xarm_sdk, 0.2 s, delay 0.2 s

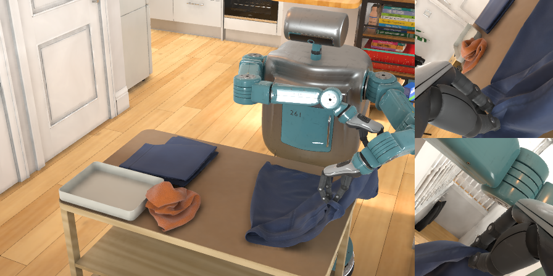R 379 280 993, 3 29 -96, 8 95 29, 0, tips 15 36 125, 23 50 126, 4 51 125. L 649 209 960, 16 -7 -98, 1 100 -7, 1, tips 15 -36 126, 22 -52 126, 4 -51 126. Base. Camera 1934 425 1829, -80 -38 -47, -43 90 0
right.set_servo_cartesian([379.2, 279.6, 993.0, 163.3, 0.1, 175.1])
right.set_gripper_position(0)
right.move_thumb(14.7, 36.1, 125.2)
right.move_index(22.8, 49.8, 125.6)
right.move_middle(4.4, 51.0, 125.2)
left.set_servo_cartesian([648.5, 208.6, 960.0, -175.8, 9.2, -180.0])
left.set_gripper_position(6)
left.move_thumb(15.3, -35.6, 125.7)
left.move_index(21.8, -51.8, 126.1)
left.move_middle(4.2, -50.9, 126.4)
base.move(0.0, 0.0, 0.0)

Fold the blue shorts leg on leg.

right.set_servo_cartesian([380.9, 294.2, 1015.1, 160.4, -0.1, 175.1])
right.set_gripper_position(4)
right.move_thumb(16.7, 53.8, 119.3)
right.move_index(20.3, 39.2, 121.6)
right.move_middle(4.7, 46.5, 123.0)
left.set_servo_cartesian([651.5, 225.8, 972.0, -175.1, 9.8, -179.8])
left.set_gripper_position(0)
left.move_thumb(16.2, -53.6, 119.7)
left.move_index(20.1, -41.8, 122.2)
left.move_middle(4.6, -44.2, 123.4)
base.move(-0.1, 0.0, 0.0)
